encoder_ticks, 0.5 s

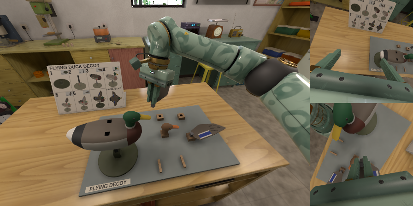R joints 108 21 -79 82 -116 122 -110, 522 -54 223, -14 18 -97, 74 68 2, 12. L joints 72 119 -15 135 -87 87 5, 351 369 376, 66 -9 -75, -8 -100 4, 110. Torso joints 241. Base. Head -9 40. Camera 192 -13 485, 76 -12 -64, -16 -99 0
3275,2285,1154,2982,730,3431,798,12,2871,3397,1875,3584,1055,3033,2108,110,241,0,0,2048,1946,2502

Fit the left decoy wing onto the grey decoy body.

3369,2073,1108,2865,806,3460,505,0,2872,3397,1874,3584,1055,3033,2108,110,241,0,0,2048,1948,2503
